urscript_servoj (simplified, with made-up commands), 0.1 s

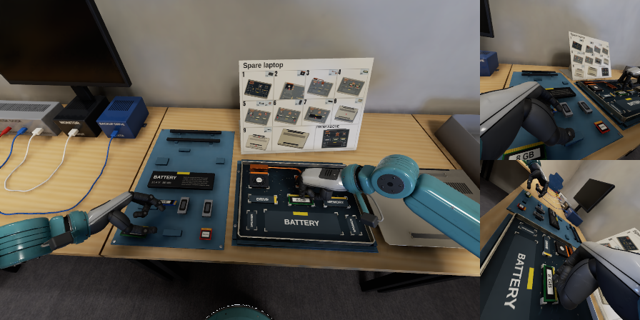R joints 38 53 -43 116 68 -52 -18, 459 -163 41, 7 12 -99, 49 86 14, 0, tips 21 44 81, 17 48 125, 6 43 75. L joints -13 84 -22 127 21 2 96, 368 221 60, -3 -78 -63, -100 5 -1, 25, tips 15 -19 124, 15 -75 125, 6 -43 74. Torso joints 225. Base. Camera 179 3 529, 63 3 -77, 4 -100 0
right: servoj([0.6624, 0.9223, -0.7546, 2.0257, 1.1907, -0.9006, -0.3056])
right: rq_move(255)
right: set_thumb([0.021, 0.044, 0.081])
right: set_index([0.017, 0.048, 0.125])
right: set_middle([0.006, 0.043, 0.075])
left: servoj([-0.2275, 1.4734, -0.3776, 2.2183, 0.3582, 0.0293, 1.6807])
left: rq_move(189)
left: set_thumb([0.015, -0.019, 0.124])
left: set_index([0.015, -0.075, 0.125])
left: set_middle([0.006, -0.043, 0.074])
set_torso([0.225])
set_base([0.000, 0.000, 0.0000])

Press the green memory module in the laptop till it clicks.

right: servoj([0.6627, 0.9225, -0.7547, 2.0266, 1.1897, -0.9013, -0.3044])
left: servoj([-0.5594, 1.5043, -0.0631, 2.1966, 0.4196, 0.0910, 1.6264])
left: rq_move(188)
left: set_thumb([0.015, -0.018, 0.124])
left: set_index([0.015, -0.074, 0.125])
set_base([0.000, 0.000, -0.0001])
